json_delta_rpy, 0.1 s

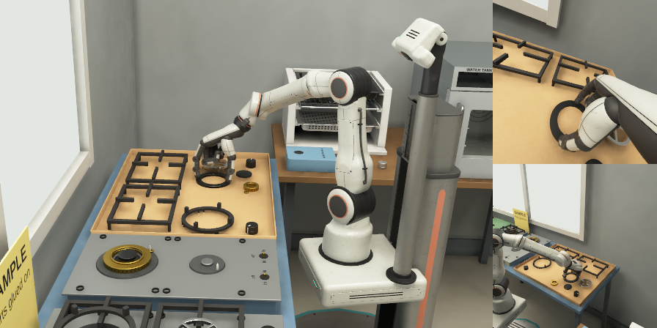R 442 -348 830, 12 23 -97, 91 -42 1, 62, tips 22 9 177, 21 122 178, 9 61 93, -14 58 83, -30 58 75. Base. Camera 693 1607 1676, -17 -91 -38, -98 17 3

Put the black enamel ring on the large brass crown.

{"arm": {"position": {"x": 0.1, "y": -0.1, "z": 10.9}, "grip": 0.34}}
